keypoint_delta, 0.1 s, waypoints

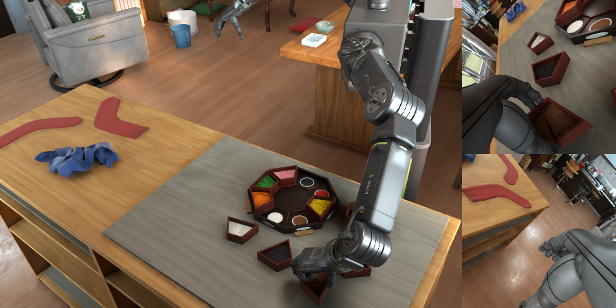R -54 546 1475, 0 100 0, -93 0 36, 81, tips 13 -10 103, 18 89 104, 3 90 105, -11 90 102, -24 88 86. L 118 767 558, 0 100 0, 85 0 -53, 52, tips 13 -4 105, 20 -69 105, 6 -69 105, -8 -33 51, -17 -33 47. Base. Camera 1681, -5 59 80, 100 9 0

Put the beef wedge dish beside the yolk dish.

R500500501500500500500500500 L500471521484500503514499496t501483499i499510499m500506498r499500499l500500498 B500500500
